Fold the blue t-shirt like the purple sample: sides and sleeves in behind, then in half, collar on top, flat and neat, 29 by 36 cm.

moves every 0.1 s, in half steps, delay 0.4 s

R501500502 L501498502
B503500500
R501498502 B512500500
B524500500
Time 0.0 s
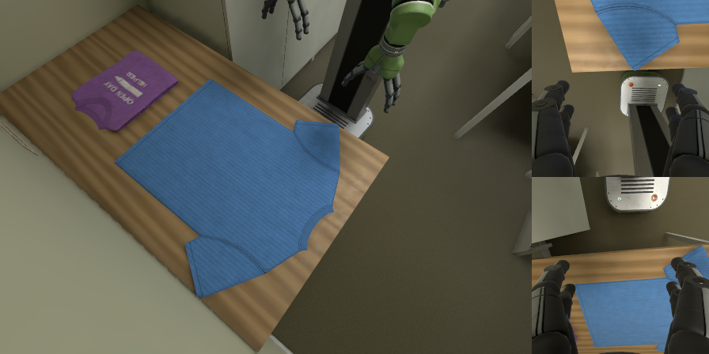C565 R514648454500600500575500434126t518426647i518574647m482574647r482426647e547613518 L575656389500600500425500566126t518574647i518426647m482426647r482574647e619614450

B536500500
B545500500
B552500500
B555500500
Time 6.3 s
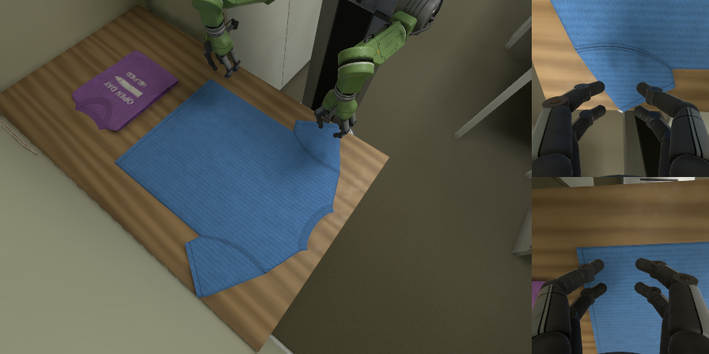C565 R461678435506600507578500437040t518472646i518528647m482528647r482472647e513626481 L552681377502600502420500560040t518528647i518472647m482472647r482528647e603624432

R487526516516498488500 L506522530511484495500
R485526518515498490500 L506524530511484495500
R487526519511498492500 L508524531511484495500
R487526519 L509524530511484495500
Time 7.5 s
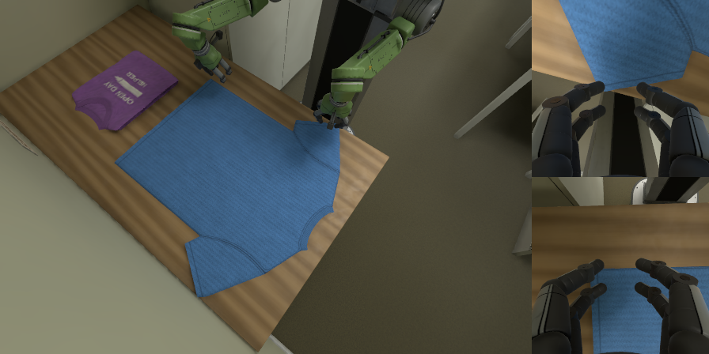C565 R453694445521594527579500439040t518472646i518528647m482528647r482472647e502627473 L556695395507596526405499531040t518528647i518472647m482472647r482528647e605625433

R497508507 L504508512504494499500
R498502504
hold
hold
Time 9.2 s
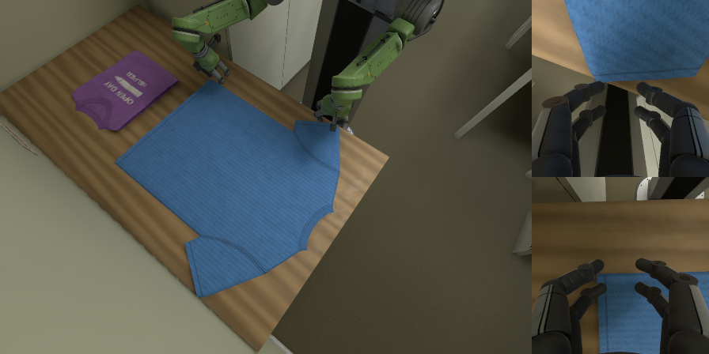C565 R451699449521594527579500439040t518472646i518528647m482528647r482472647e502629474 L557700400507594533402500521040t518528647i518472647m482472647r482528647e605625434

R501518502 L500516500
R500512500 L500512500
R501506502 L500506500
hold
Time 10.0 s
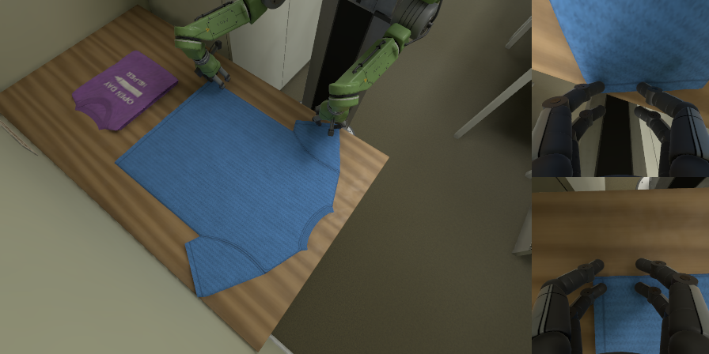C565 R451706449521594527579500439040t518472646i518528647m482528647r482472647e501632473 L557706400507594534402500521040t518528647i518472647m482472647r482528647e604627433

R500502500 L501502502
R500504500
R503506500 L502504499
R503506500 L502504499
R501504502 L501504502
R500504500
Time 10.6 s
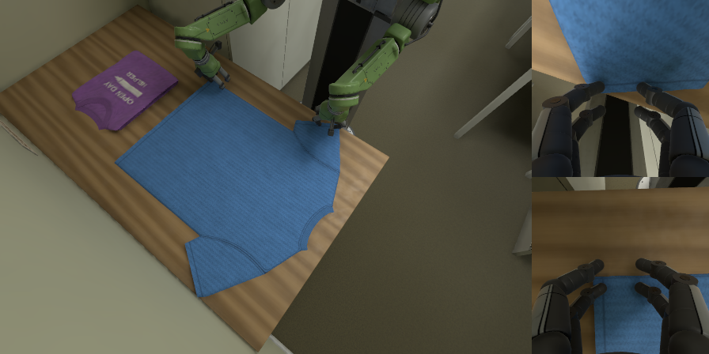C565 R451706449521594527579500439040t518472646i518528647m482528647r482472647e501632473 L557706400507594533402500521040t518528647i518472647m482472647r482528647e604627433

R501506502 L501502502
R501506502
L500502500
L500502500
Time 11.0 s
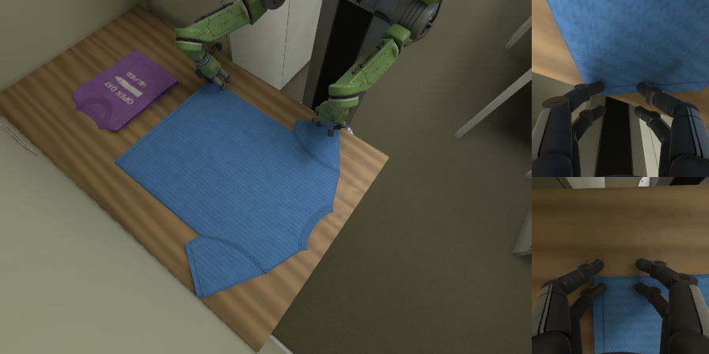C565 R451707449521594527579500439040t518472646i518528647m482528646r482473646e501632473 L557707400507594533402500521040t518528647i518472647m482472647r482528647e604627433

R501504502
hold
Rm500501501r500499501 Lt500500499
Rr500498501
Rt500502500i500498500m500499500r500501500 Lt500498499i500502500m500502500r500498500
R503504500t500505499i500492498m500492498r500508498 L498502501t500492498i500511497m500511497r500489497
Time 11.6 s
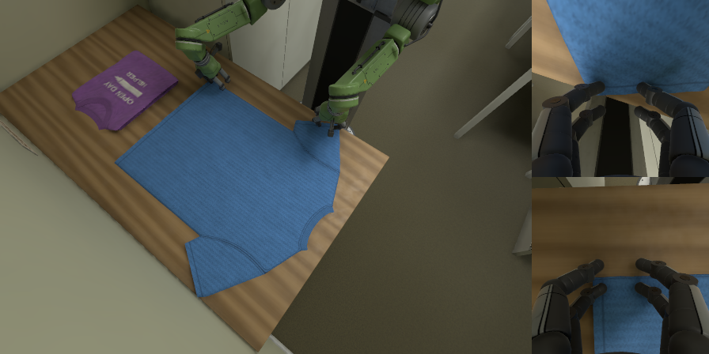C565 R451707449521594527579500439040t518472646i518528647m482528646r482473646e501632473 L557707400507594533402500521039t518528646i518472646m482472647r482528647e604627433

R504504499t500501500i500498500m500498500r500502500 L497502502t500483495i500524492m500525492r500475492
R506504498t500503499i500495499m500495499r500505499 L496502501t500474490i500537483m500537483r500463483
R506502498t500511497i500484495m500484496r500516496 L496500501t500473488i500535481m500535481r500465481
R506502498t500503501i500499501m500498501r500502501 L496500501t500484494i500519491m500520491r500480491
R506502498t500505499i500492498m500492498r500508498 L494502502t500489497i500513496m500515495r500485495
R506500498t500497502i500505503m500504503r500495503 Lt500494499i500507499m500508498r500492498
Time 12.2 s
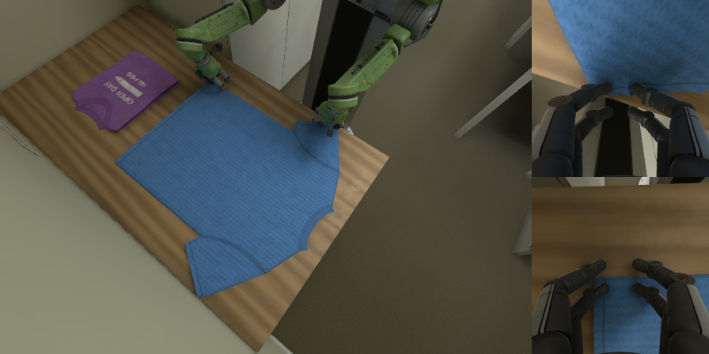C565 R451708448521594527579500439033t518475646i518523646m482524645r482476646e501632473 L557708400507594533402500521001t518511641i518494639m482494640r482506640e604628432

R506502498t500502500i500497500m500498500r500503500 L497500502t500502502i500496503m500497502r500503502
R504502499t500511497i500485495m500485495r500516495 L497502502t500508504i500487506m500489505r500511505
R504504499t500503501i500499501m500500502r500500502 L495502503
R506502498t500499501i500500501m500501502r500498502 L497502502t500507503i500488505
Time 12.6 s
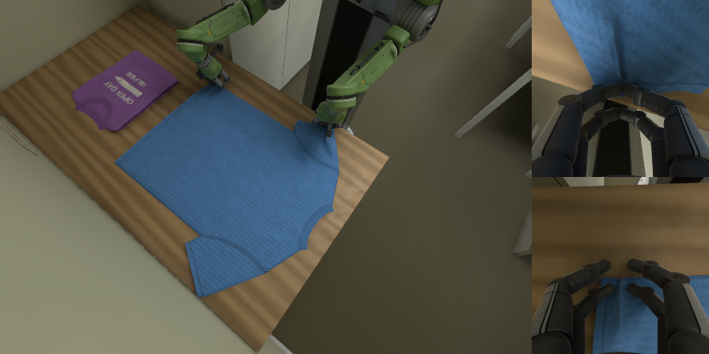C565 R453708448521594527579500439019t518481645i518516645m482516644r482484644e502632473 L556708400507594533402500521000t518509643i518496640m482495642r482505642e604628432

R505500497t500505499i500493498m500492498r500507498 L497504502t500503502i500495503m500499501r500501501
R506504498t500500501i500502501m500503501r500497501 L497506502t500496499i500507498m500510496r500490496
Rt500507498i500492497m500492497r500508497 L497504502t500486494i500520491m500523489r500477489
R505504497t500498502i500504503m500503503r500497503 L495504503t500477488i500533481m500534480r500466480
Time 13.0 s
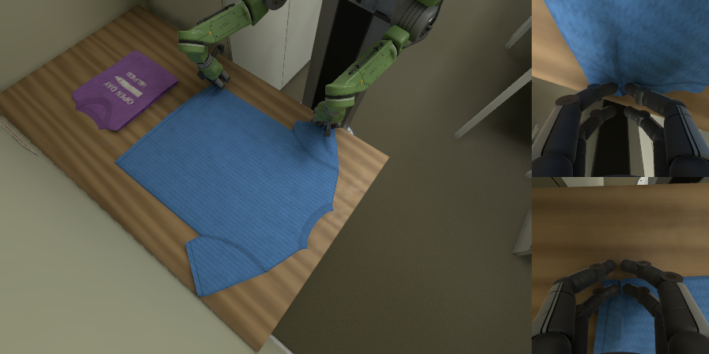C565 R453708447521594527579500439011t518485646i518512645m482512645r482489645e502632473 L554708400507594533402500521010t518513645i518487645m482485646r482515646e604628431

R507504495t500503501i500500502m500500502r500500502 L495502503t500476486i500533478m500533478r500467478
Ri500501503r500495503 L497502502m500531479r500469479
Rt500504500i500497501m500498501r500496501 Lt500477486m500531479r500469479
R504506502t500505500i500496500m500498501 L500504500
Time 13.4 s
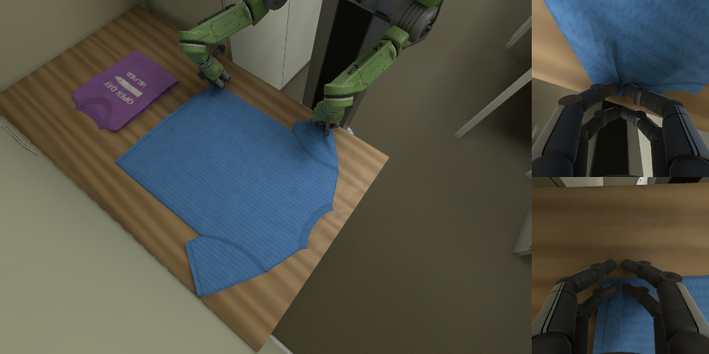C565 R454708446520594527579500439002t518489645i518507644m482509644r482490644e502633473 L553708401507594533402500521000t518508644i518493643m482495642r482505642e603628430

Rt500505500i500495500m500498501r500497501
R502504503t500504500i500495500m500497501
Rt500505500i500494500m500497501 Li500533478
Rt500506500i500493499m500497501r500498501
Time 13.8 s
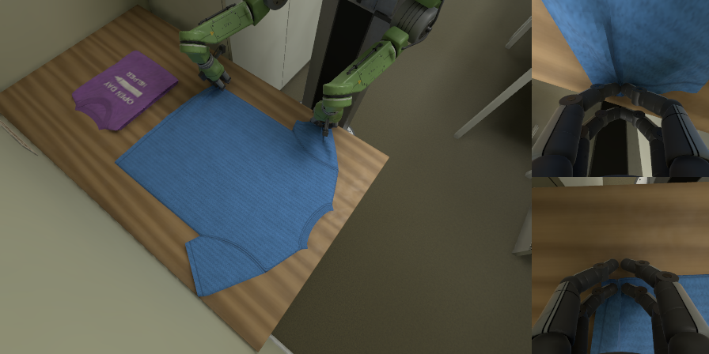C565 R454708446520594527579500439001t518491646i518508647m482508645r482488645e503633473 L553708401507594533402500521000t518507644i518493643m482495642r482505642e603628430

R501506502t500506499m500496500
Rt500507497i500490495m500496498r500504499
Rt500518490i500473485m500480489r500521491 Li500533477
Rt500528482i500459471m500467477r500535480
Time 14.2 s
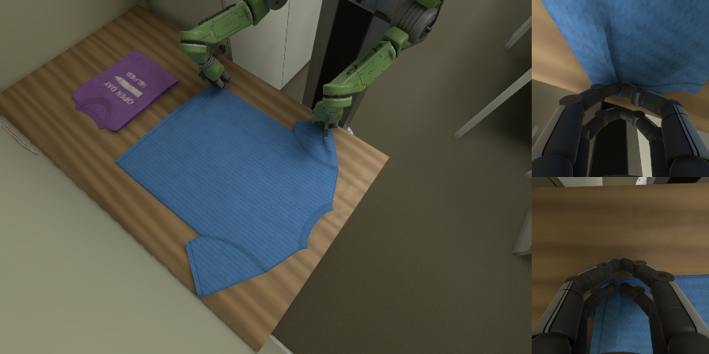C565 R455707446520594526579500439000t518494648i518506649m482505646r482486646e503633473 L553708401507594533402499521000t518507643i518493643m482495642r482505642e603628430

Rt500533477i500454463m500461470r500541473
hold
hold
Rt500531478
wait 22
R501500502502502499500 L501492502
R501496502 L501480502500500497500
R501490502 L499472498i500531478m500532478r500468478
R500486500500500497500 L498468497500502500500i500530479
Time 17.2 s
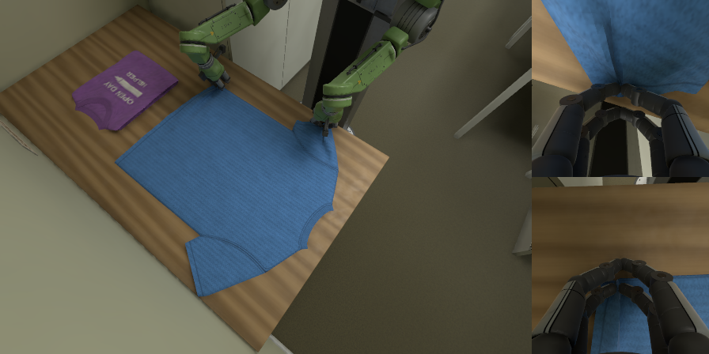C565 R455708446520594527579500439000t518497647i518506648m482504645r482488645e503633473 L553708401507594533402500521000t518507643i518493643m482495642r482505642e603628430

R499482498 L497462495
R499480498 L495458493500502500500t501479487
R498482497 L494464492500504500500t501503504i500497504m500498504r500502504
R499490498 L498480497
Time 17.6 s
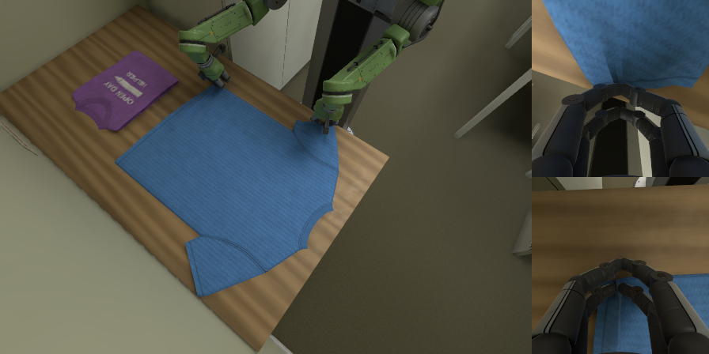C565 R454706446522594527579500438000t518497647i518506648m482504645r482488645e502632473 L553703400508594533402500521000t518505643i518496642m482495642r482505642e604626430

Lt500501503i500498503m500499503r500501503
Lt500496501i500502502m500503501r500497501
Lt500490495i500513494m500514493r500486493
Lt500479488i500529482m500530482r500470482
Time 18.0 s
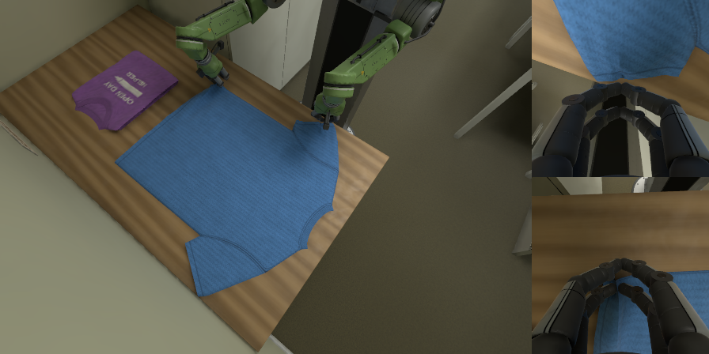C565 R454703445522594527579499438000t518497647i518506648m482504645r482488645e502631473 L552696399508594533403500523000t519508646i518494645m482493646r482507646e603624429

Lt500479488i500530481m500531481r500469481
Lt500487493i500520489m500520489r500480489
Lt500494497i500509496m500510495r500490495
Lt500499499i500503499m500504498r500496498
Lm500504498r500496498
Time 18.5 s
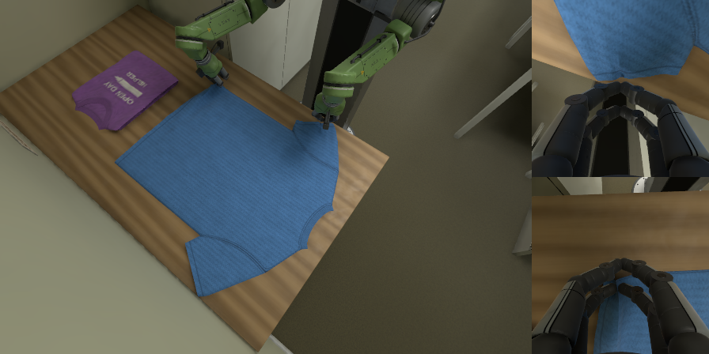C565 R454703445522594527579499438000t518497647i518506648m482504645r482488645e502631473 L552696399508594533403500523000t519506646i518494646m482494646r482506646e603624429

Lm500504498r500496498
Li500503498m500504498r500496498
hold
hold
Lt500498499
Lm500504498r500496498
hold
hold
hold
hold
hold
hold
Lm500503498r500497498
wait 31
L501500502498502501500t500500499i500501499m500501499r500499499
L503504500t500513501i500488502m500487502r500513502
L503508500496502501500t500526501i500471502m500471502r500529502
L502508499496504501500t500531500i500467501m500467501r500533501
L500508500497504502500
L500510500497504502500t500510499m500488499r500512499
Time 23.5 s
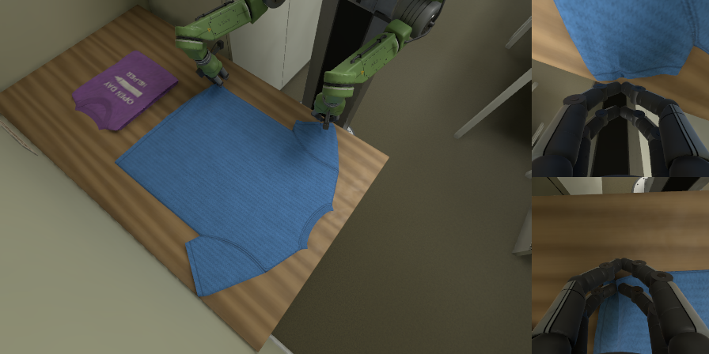C565 R454703445522594527579499438000t518497647i518506648m482504645r482488645e502631473 L552696399508594532403500524000t519508646i518494646m482493645r482507645e603624430

L503510500494504502500i500496499r500504499
L503510500494504502500m500499500
L503510500496504501500m500501500r500499500
L500510500497504502500t500499500
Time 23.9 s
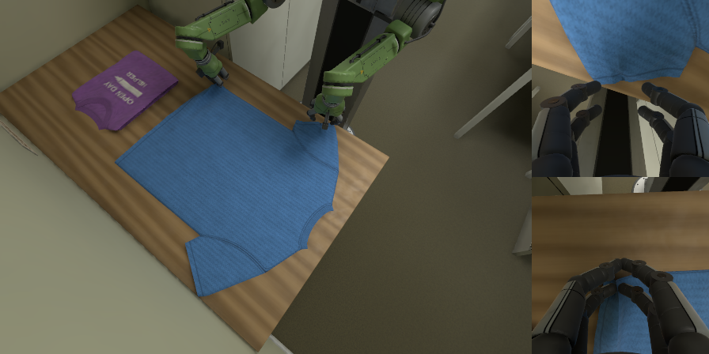C565 R454703445522594527579499438000t518497647i518506648m482504645r482488645e502631473 L552698399508595530403500526057t518538647i518464648m482463647r482537647e604625430

L501508502497504502500
L501506502i500501500m500501500r500499500
L503508500498502501500
L503512500
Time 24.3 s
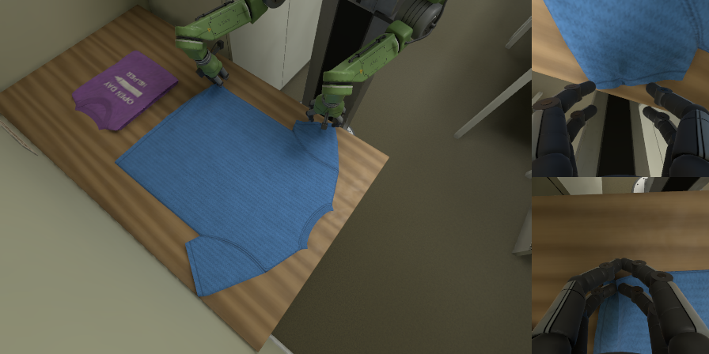C565 R454703445522594527579499438000t518497647i518506648m482504645r482488645e502631473 L552701399508596526404500529064t518540646i518460647m482460647r482540646e605626430

L501516502
L500518500
L500516500
L501512502
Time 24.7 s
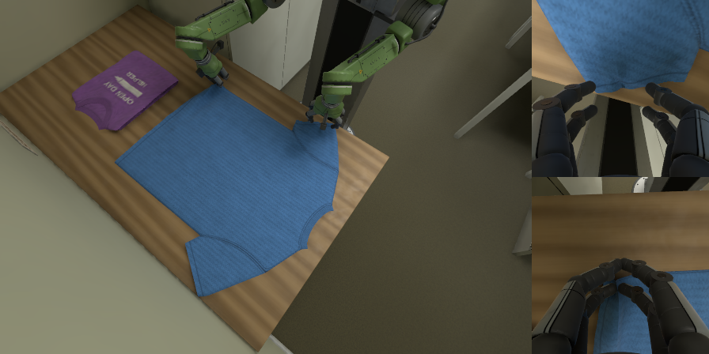C565 R454703445522594527579499438000t518497647i518506648m482504645r482488645e502631473 L552702399508597525405500531063t518539646i518460647m482460647r482540647e606626430

L501508502
hold
hold
hold
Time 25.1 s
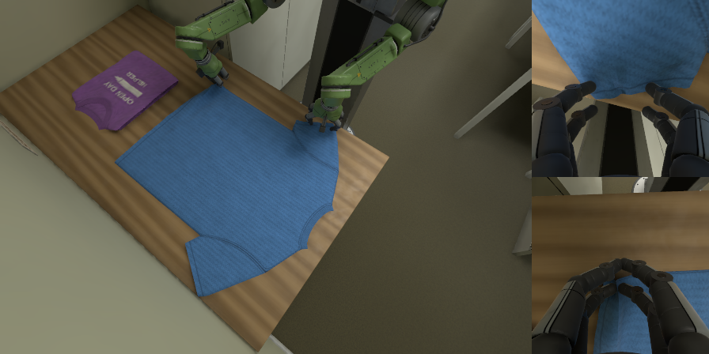C565 R454703445522594527579499438000t518497647i518506648m482504645r482488645e502631473 L552706399507597525405499531062t518539646i518461647m482460647r482539647e606627430

hold
L503500500
L503504500
hold
L500504500
L500506500
L501506502
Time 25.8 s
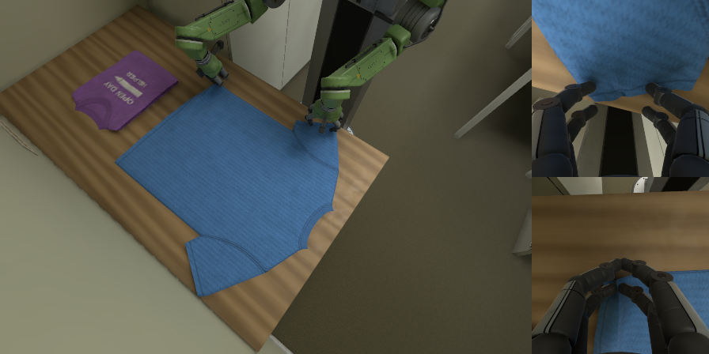C565 R454703445522594527579499438000t518497647i518506648m482504645r482488645e502631473 L552707399507597525405499531062t518539646i518461647m482460647r482539647e606628430

L501506502
hold
hold
hold
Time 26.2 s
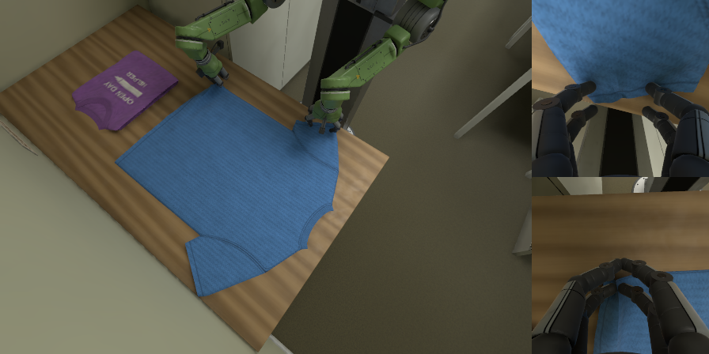C565 R454703445522594527579499438000t518497647i518506648m482504645r482488645e502631473 L552708399508597525405500531062t518539646i518461646m482460647r482539647e605628430

Lt500500501
hold
Li500501501
hold
hold
Li500501502
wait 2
Lt500498500i500502501m500503500r500498500
L501506502t500491498i500513498m500513498r500487498
Lt500482496i500525494m500525494r500475495
L500504503t500478494i500532491m500529492r500470492
